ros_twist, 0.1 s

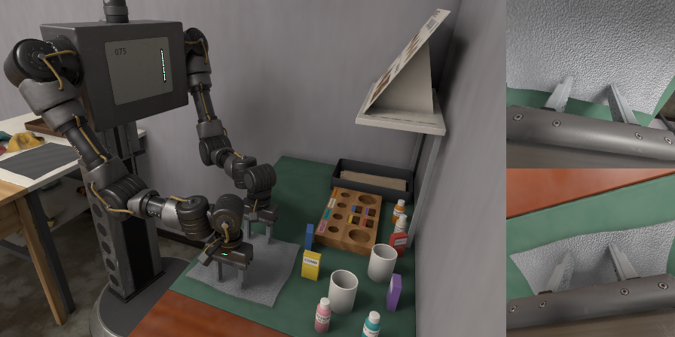R 559 -135 19, 0 0 -100, -98 -21 0, 55. L 519 52 19, 0 0 -100, -98 -21 0, 55. Base. Camera 969 -621 668, -51 73 -45, 82 58 1

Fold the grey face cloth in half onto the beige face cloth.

right_twist: {linear: {x: 0.001, y: 0.000, z: -0.011}, angular: {x: 0.00, y: 0.00, z: 0.00}}
right_gripper: {position: 0.055}
left_twist: {linear: {x: 0.001, y: -0.001, z: -0.011}, angular: {x: 0.00, y: 0.00, z: 0.00}}
left_gripper: {position: 0.055}
cmd_vel: {linear: {x: 0.000, y: 0.000}, angular: {z: 0.00}}
